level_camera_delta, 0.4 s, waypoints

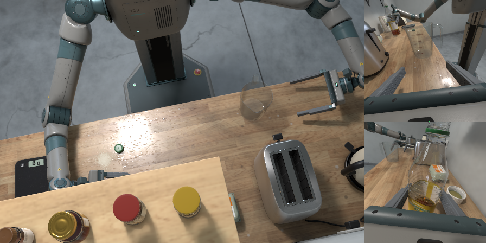R -233 1288 216, 93 37 6, 6 0 -100, 84. L 376 1354 584, -92 37 -10, -10 0 99, 128. Camera 1409, -5 94 34, 100 6 0

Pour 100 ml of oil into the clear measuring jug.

R541469559513489503491 L500500501
